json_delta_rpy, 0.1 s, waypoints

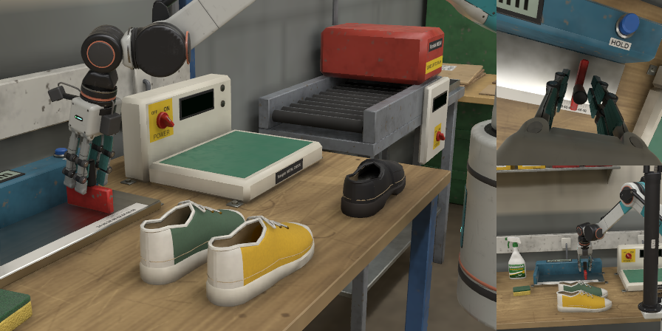R 763 403 949, 26 0 -97, 1 -100 0, 45. Camera -143 1313 1356, 49 -82 -30, -86 -51 -1

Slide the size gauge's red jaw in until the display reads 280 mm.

{"arm": {"position": {"x": 0.3, "y": -0.5, "z": -0.2}, "rotation": {"roll": -0.4, "pitch": 0.4, "yaw": -0.5}, "grip": 0.41}}
